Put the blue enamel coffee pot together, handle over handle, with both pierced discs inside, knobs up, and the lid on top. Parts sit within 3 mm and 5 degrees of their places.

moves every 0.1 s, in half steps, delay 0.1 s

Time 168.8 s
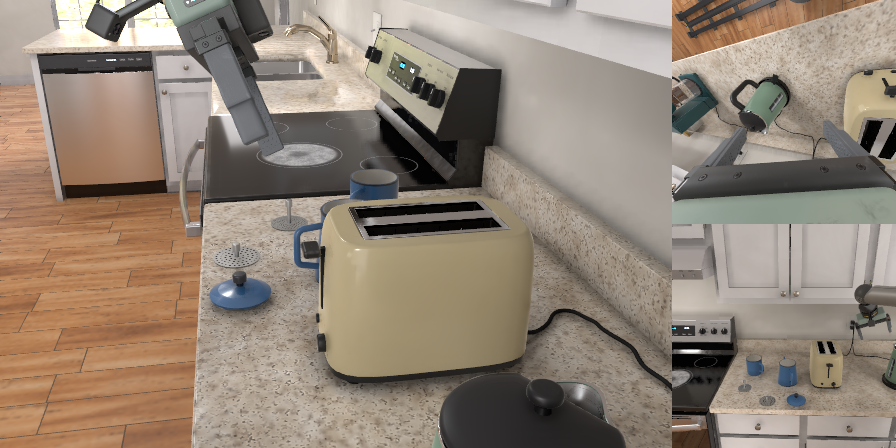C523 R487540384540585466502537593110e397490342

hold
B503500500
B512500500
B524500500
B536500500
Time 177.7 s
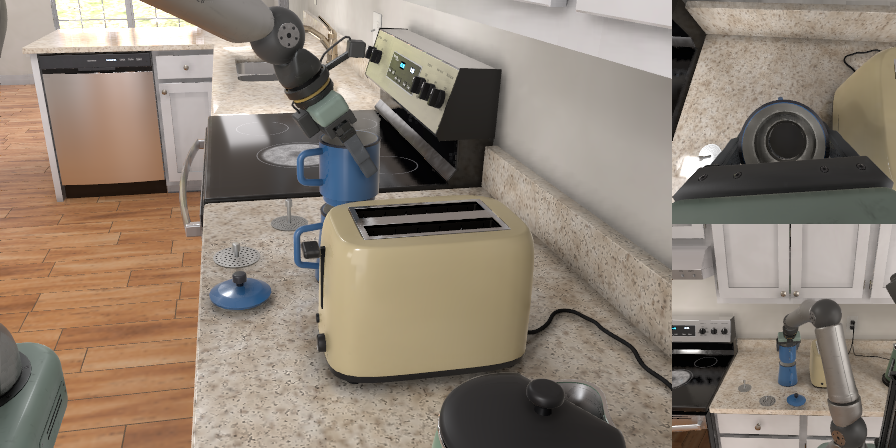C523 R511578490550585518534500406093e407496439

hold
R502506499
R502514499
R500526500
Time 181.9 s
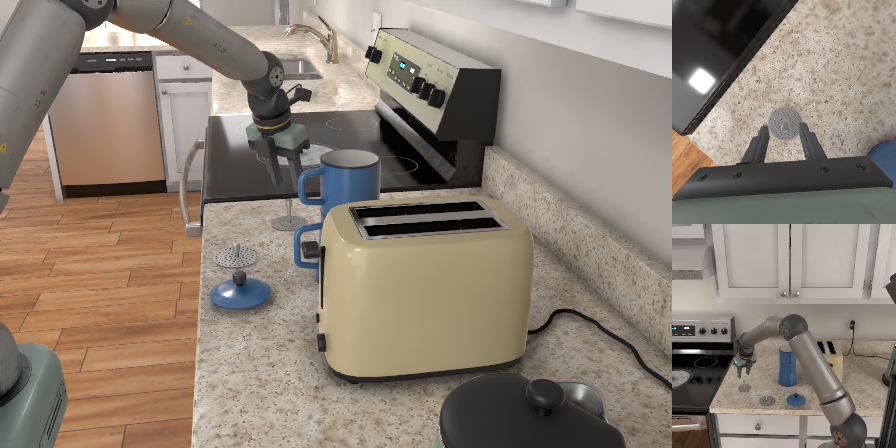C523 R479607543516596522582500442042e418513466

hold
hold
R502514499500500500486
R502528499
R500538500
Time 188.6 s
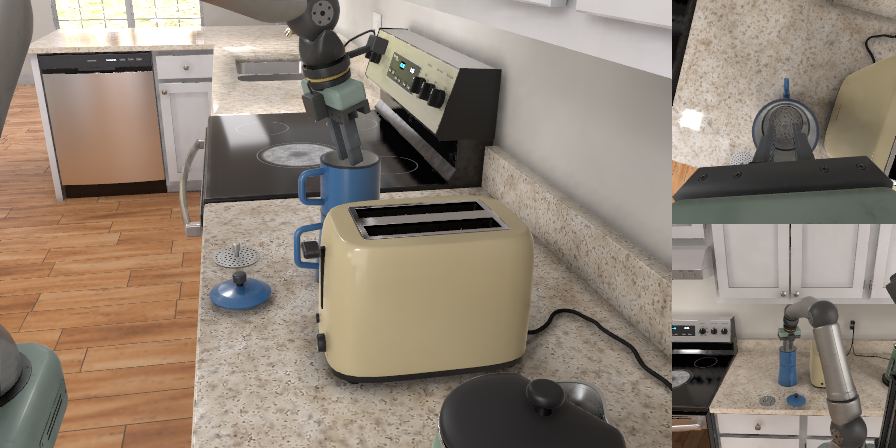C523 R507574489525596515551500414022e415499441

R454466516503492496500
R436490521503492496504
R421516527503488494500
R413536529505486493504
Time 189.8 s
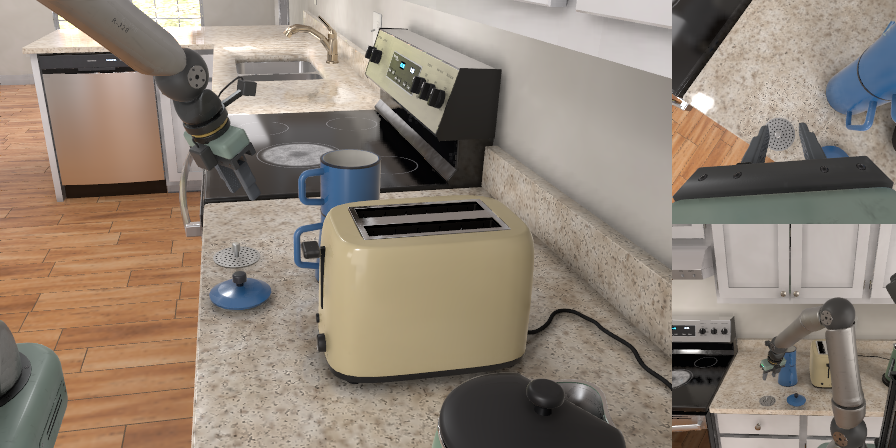C523 R464596504531590531572500430041e395492430

R481562506504492498500
R490552503502494499500
R498538501502498499500
R498524501
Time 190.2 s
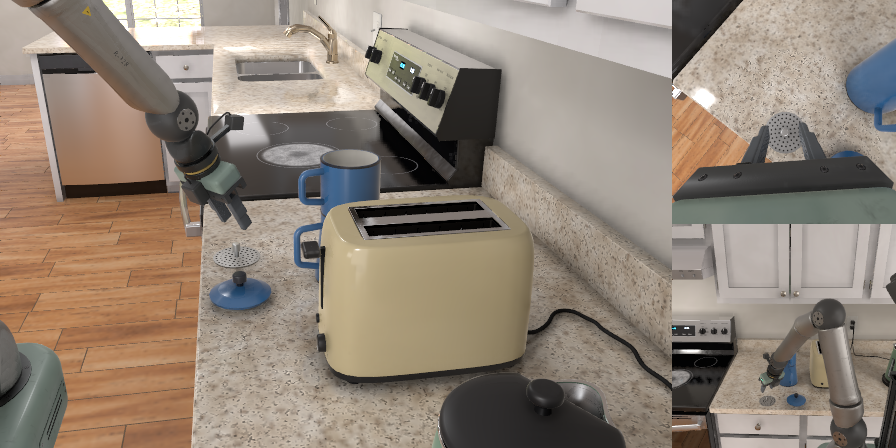C523 R459611506530588535576500435041e399494436

R499510498
R499504498
hold
hold
R500512500500500500486
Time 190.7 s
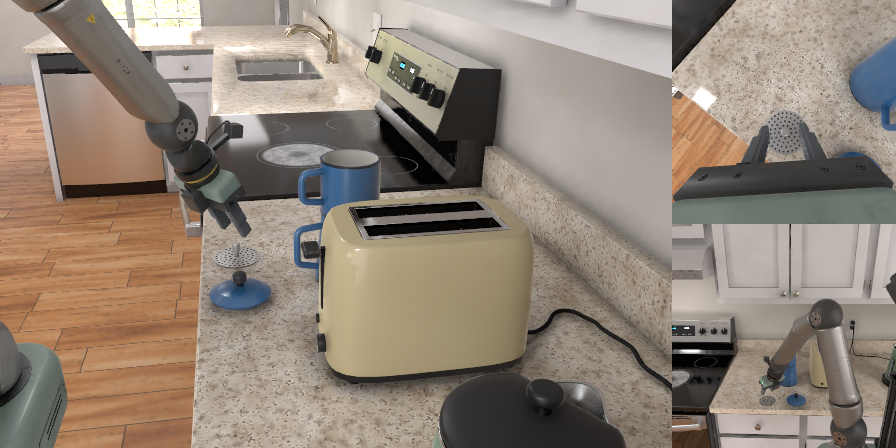C523 R458613506531588536576500435041e400495438

R500526500
R501538502
R500540500
R500530500
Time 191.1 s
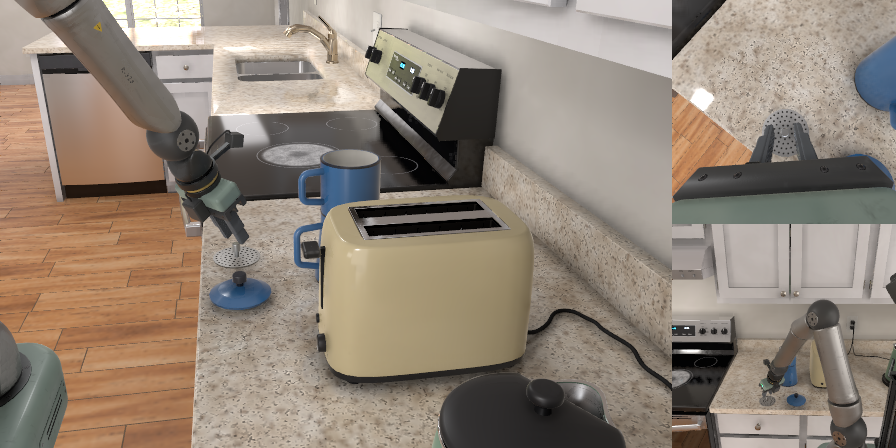C523 R458618506531588536576500435027e403496441

R500518500
hold
hold
R500500500
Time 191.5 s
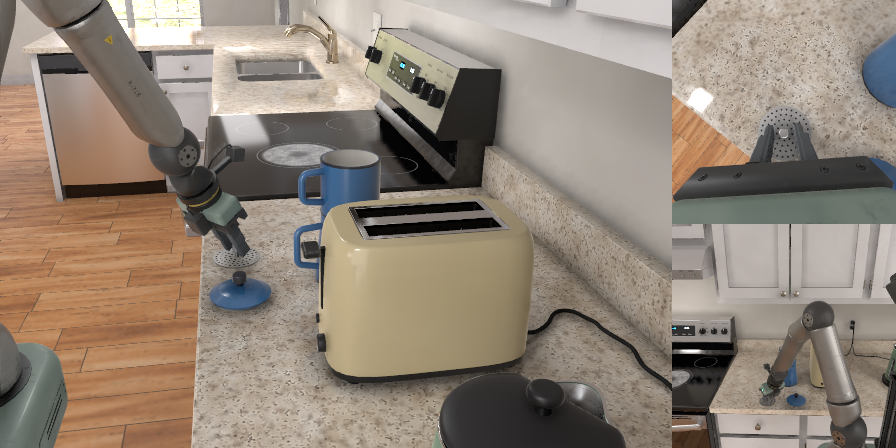C523 R458623506531588536576500435027e406498444

R500500500500500500479
hold
hold
hold
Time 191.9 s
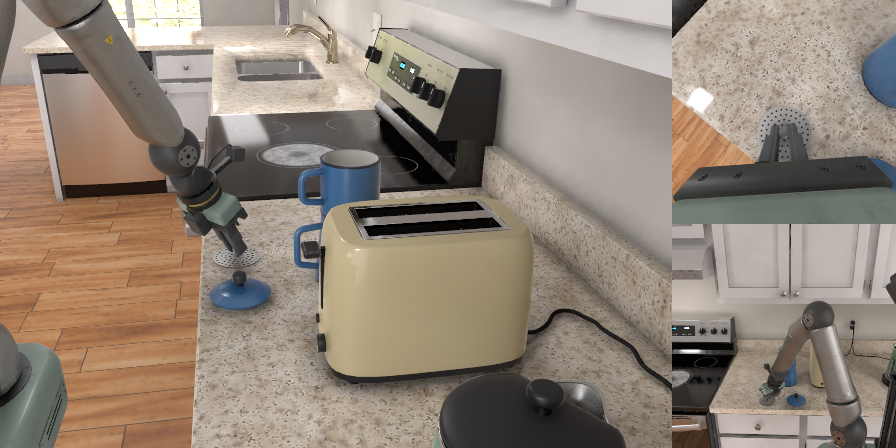C523 R458623506531588536576500435012e406498444

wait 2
R500478500
R502454499500502500500
R504430498500506500500
R508414498500510500500
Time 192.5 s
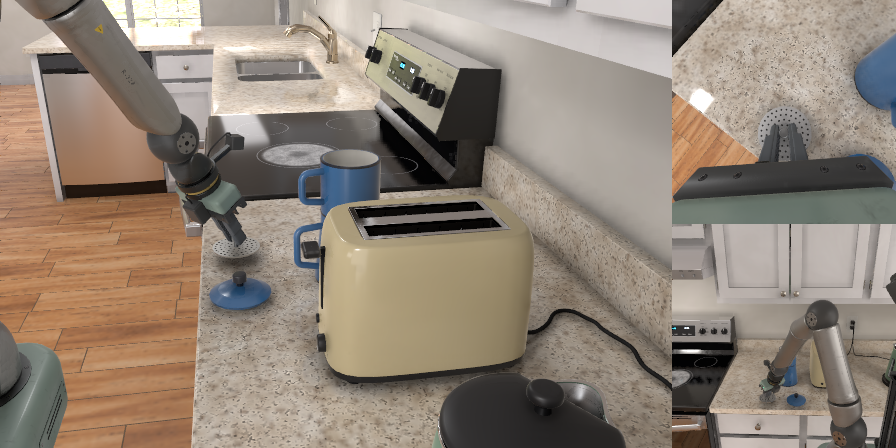C523 R459616505531588535575500434012e403496441

R513404495500512500500
R523398492500512500500
R533398489500512500500
R542404486500512500500
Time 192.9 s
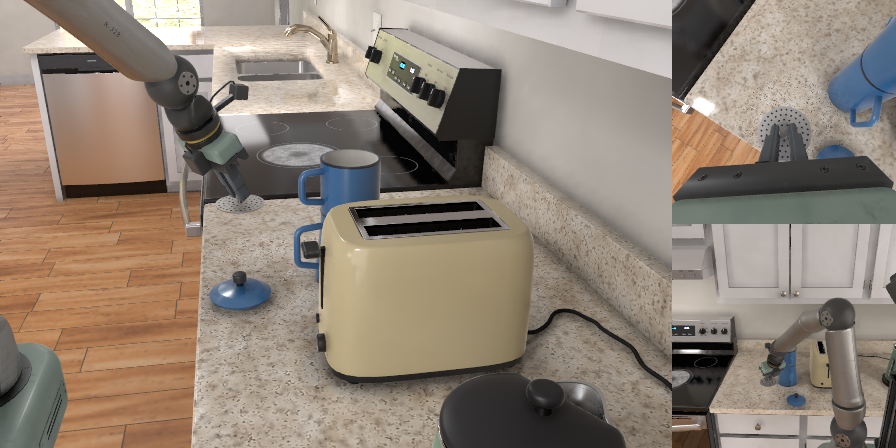C523 R463594504534588533569500428012e393492430

R554412482500514500500
R565420478500514500500
R576430477500512500500
R584440475500512500500
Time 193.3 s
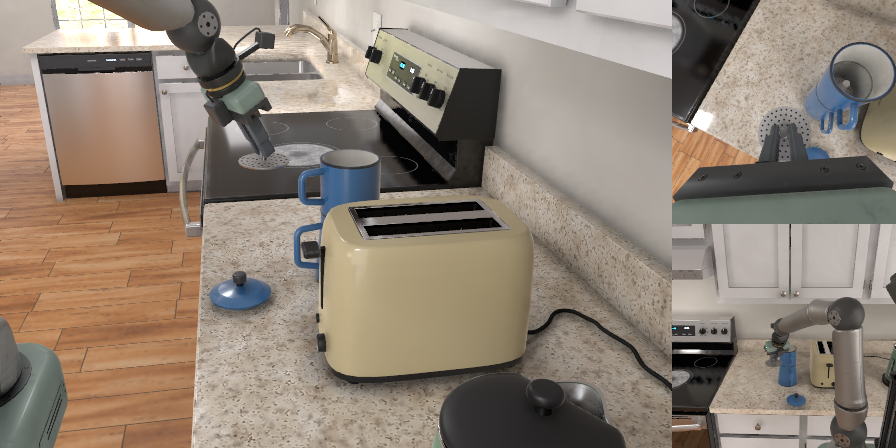C523 R473577500537588530563500422012e392491424

R591454471499512498500
R592464468499512498500
R587478471500510500500
R578490476500510500500e539510526
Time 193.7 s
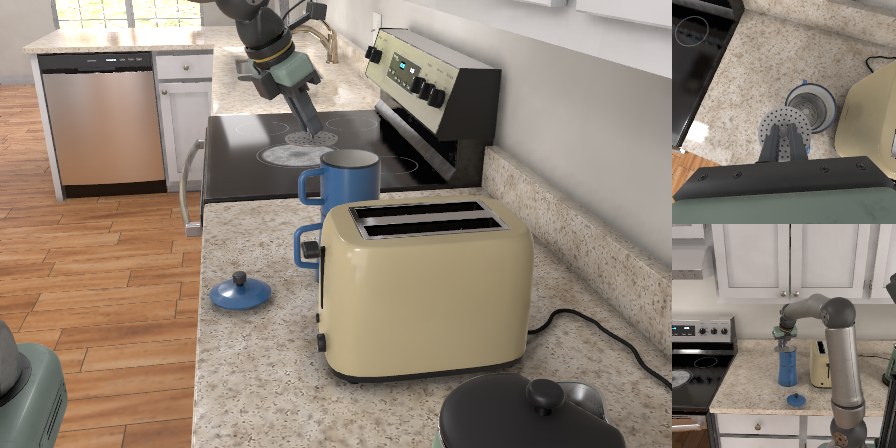C523 R495565493539588525554500416012e397492429

R562504480
R546514484500504500500
R523518492
R508520498
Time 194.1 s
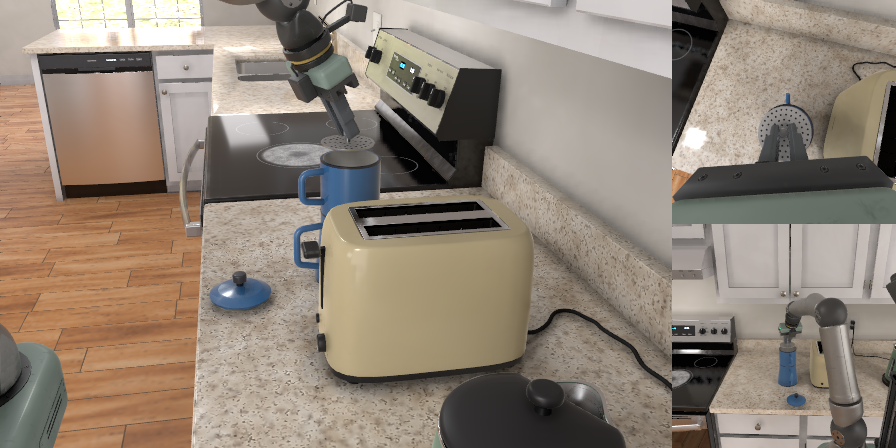C523 R507566489540589524551500414012e405495435

R500512500
hold
hold
hold
R500506500
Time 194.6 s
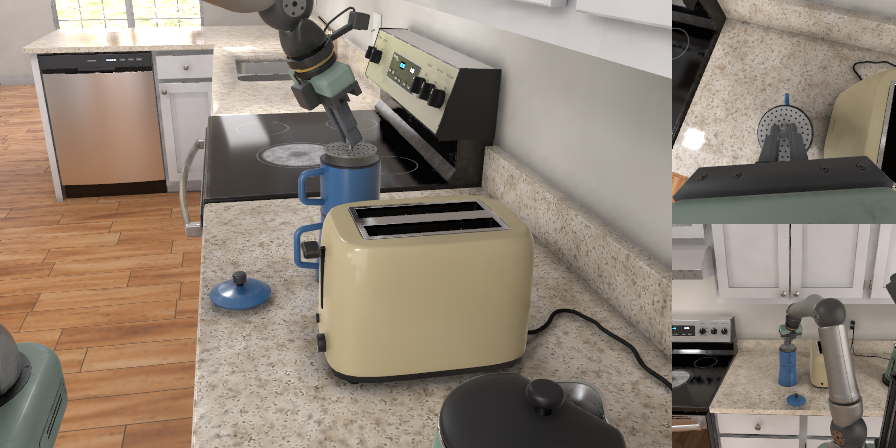C523 R508568489540589524551500414012e406495436

R499516498
R500530500
R500538500
R500544500
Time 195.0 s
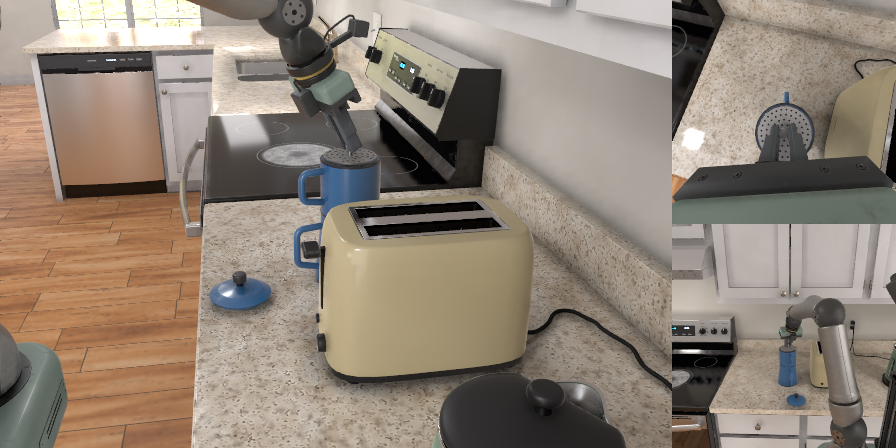C523 R508572489540589524550500414012e407495436

R500542500
R500530500
R498516501
R498506501
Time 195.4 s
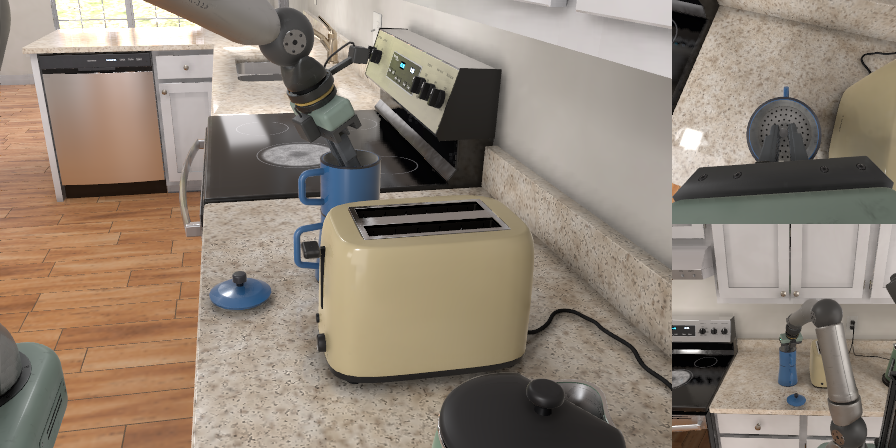C523 R508581489540589523550500414012e409496438

hold
R500502500
hold
R500502500500500500512
hold
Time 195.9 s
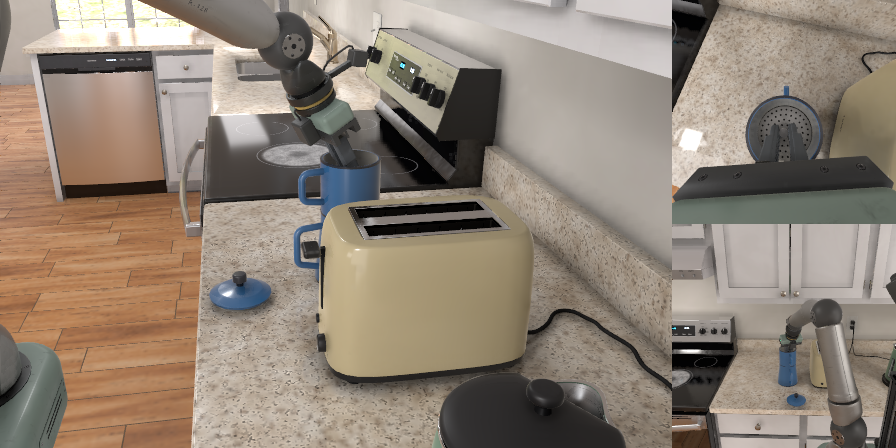C523 R508581489540588524551500414012e409496438

hold
hold
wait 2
R500480500
R499458498
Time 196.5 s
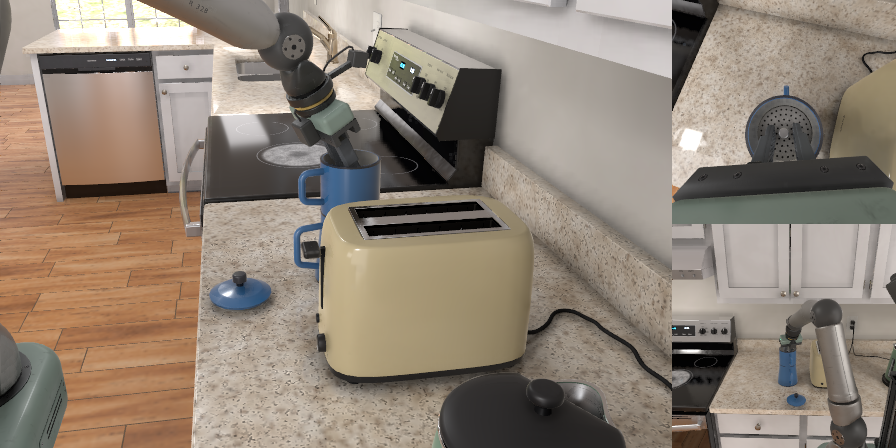C523 R508581489540588523550500414024e409496438

R491448496
R482448492
R467460481500498500500
R452480474500498500505
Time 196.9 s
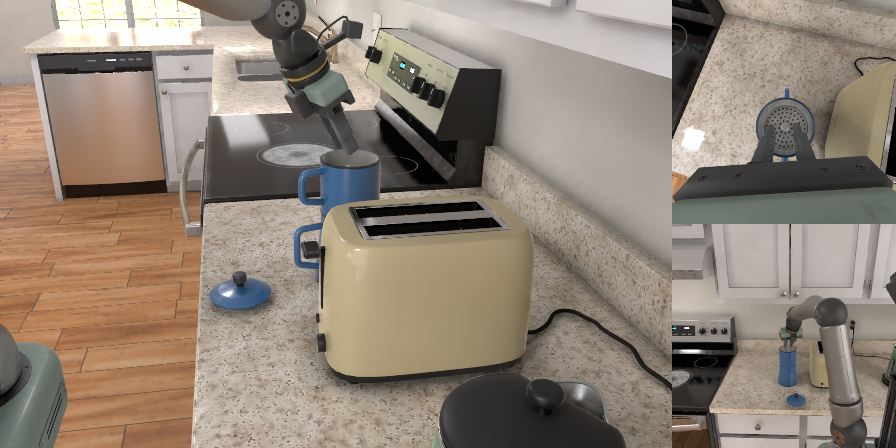C523 R505570488540588524551500414024e405494435

R435504469499498503500
R425524466499496503505
R423542462
R424552464498498501505
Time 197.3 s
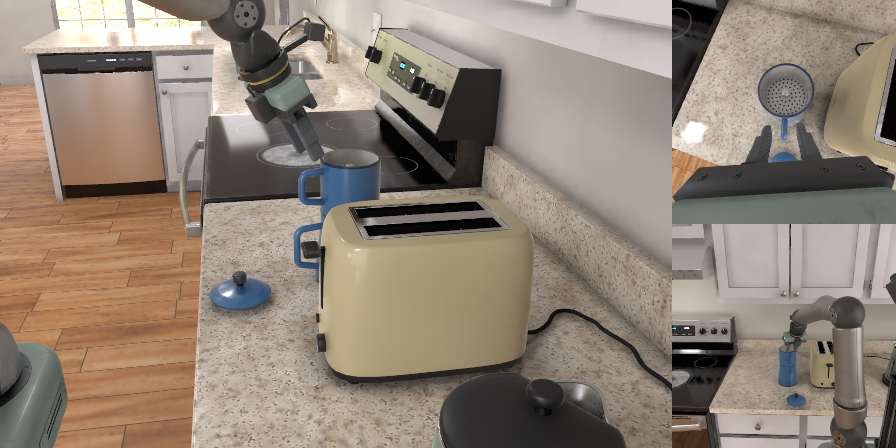C523 R492571481539589524553500415034e395491423

R428562468498496501500
R433568473499496503505
R441574475499496503500
R448574480498498501506
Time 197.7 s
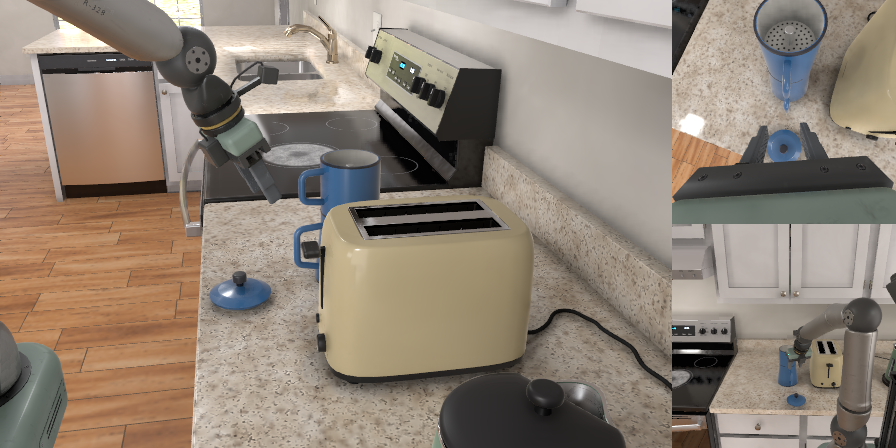C523 R476585474538589525555500416044e388490414

R457570484498498501500
R469564489499498503500
R480556493
R487546498
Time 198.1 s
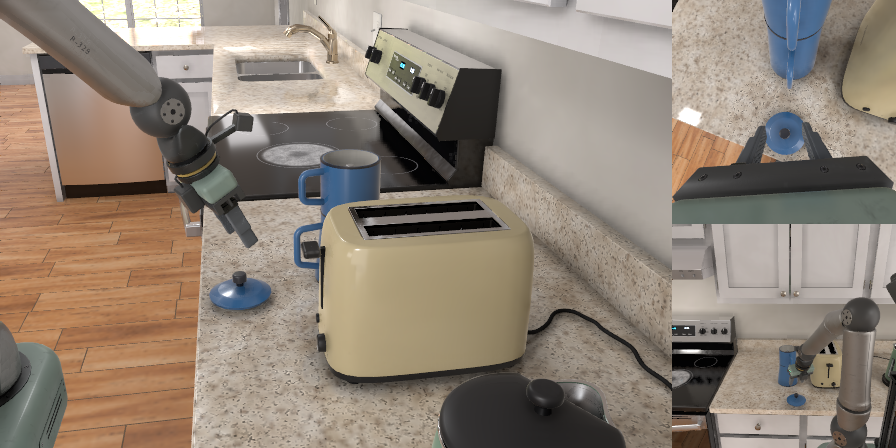C523 R466602470537590525556500417050e389490415

R493532499500498500500
R500520500
R502510499
hold
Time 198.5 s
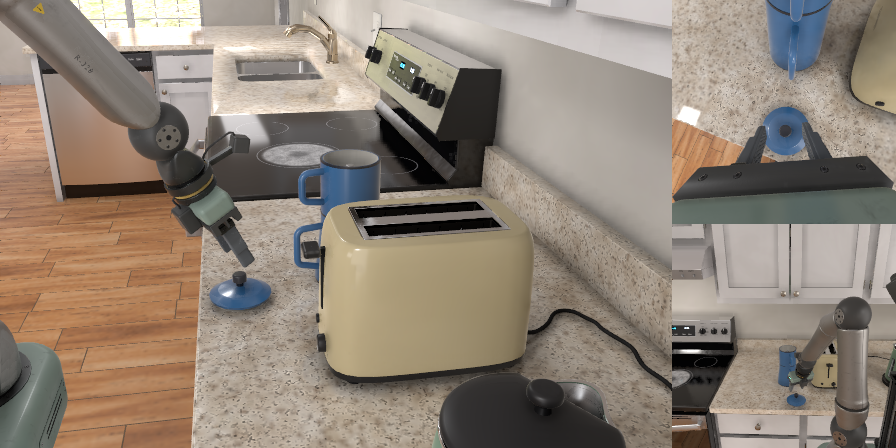C523 R465609470536590525557500418050e392490420

hold
R500512500500500500486
R500528500
R500538500
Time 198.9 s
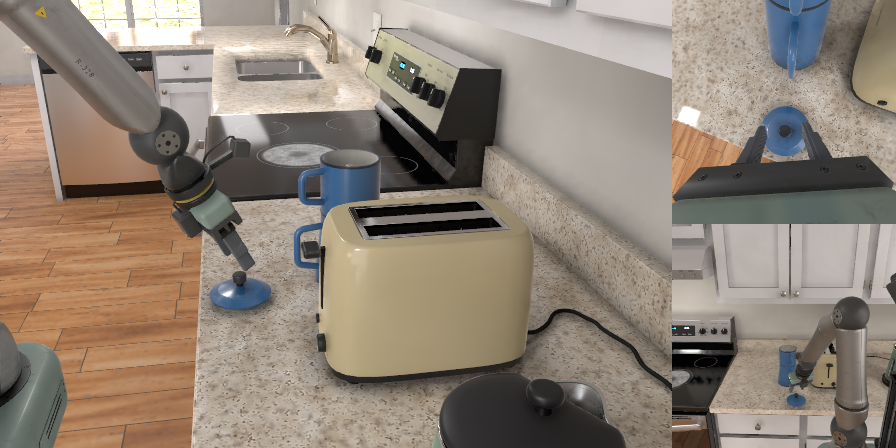C523 R465611470536590525557500418038e393491421

R500540500
R500532500
R502518499
R499506498
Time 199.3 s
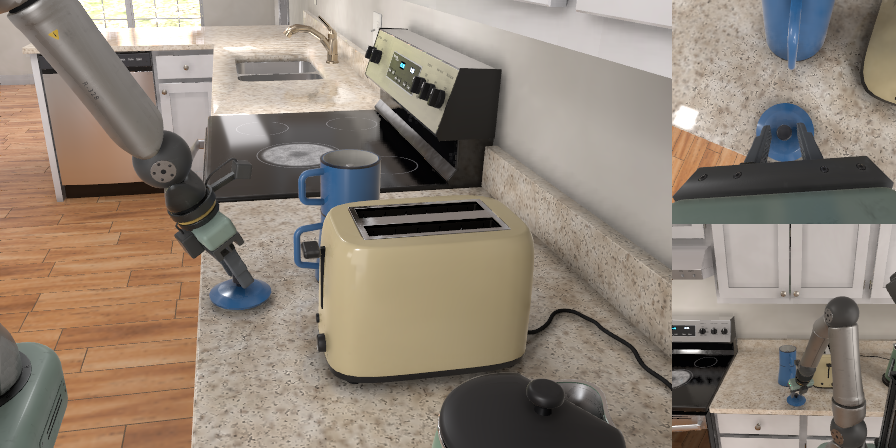C523 R465618470536590525557500418036e398492427

hold
hold
R500500500500500500476
hold
